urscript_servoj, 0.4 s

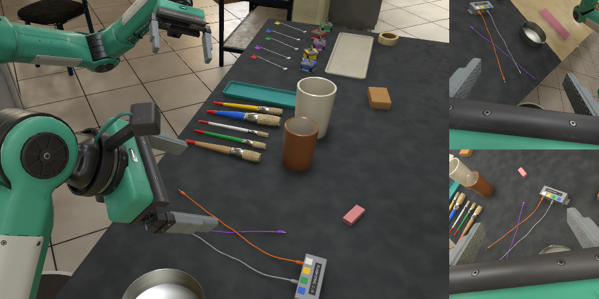R joints 33 63 9 134 -103 91 44, 492 -354 312, 74 28 -61, 13 -95 -27, 110. L joints 55 35 -28 104 -69 82 -14, 554 103 276, -9 -90 -43, -94 -7 34, 110. Torso joints 603. Camera 441 -745 676, 19 76 -62, 97 -24 0
servoj([0.5819, 1.0975, 0.1569, 2.3408, -1.7904, 1.5915, 0.7638]) # right
rq_move(0) # right
servoj([0.9594, 0.6127, -0.4881, 1.8219, -1.2050, 1.4399, -0.2499]) # left
rq_move(0) # left
set_torso([0.603])

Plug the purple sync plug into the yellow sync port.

servoj([0.8238, 1.0539, -0.2204, 2.2635, -1.8319, 1.6014, 0.9269]) # right
